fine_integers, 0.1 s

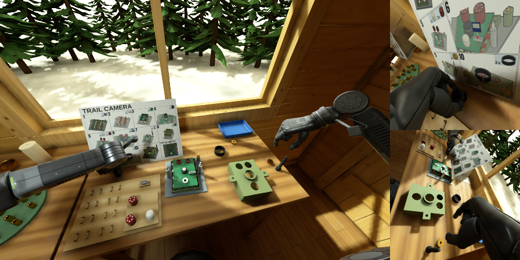R 376 -451 173, 0 1 -100, 49 87 1, 23, tips 15 20 125, 15 73 126, 6 44 74, -10 40 66, -21 39 59. L 512 252 18, 0 0 -100, -62 -78 0, 15, tips 15 -25 124, 15 -66 125, 6 -43 71, -10 -40 63, -21 -39 57. Base. Camera 96 -20 565, 74 -17 -65, -22 -98 1
37610,-45111,17267,8005,30358,115,2332,1481,1999,12473,1515,7297,12554,616,4364,7420,-1026,3983,6576,-2122,3866,5939,51218,25230,1835,-29665,10313,13,1460,1536,-2492,12410,1544,-6560,12532,620,-4342,7114,-1002,-4028,6296,-2084,-3898,5683,0,0,0

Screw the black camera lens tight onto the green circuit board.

37601,-45120,17266,8005,30358,113,2329,1497,1981,12476,1506,7223,12549,612,4379,7447,-1034,3983,6578,-2088,3858,5931,51209,25238,1908,-29665,10312,9,42,1625,-3928,12027,1723,-5220,12140,618,-4341,6898,-1006,-4033,6079,-2008,-3996,5430,12,-10,-1
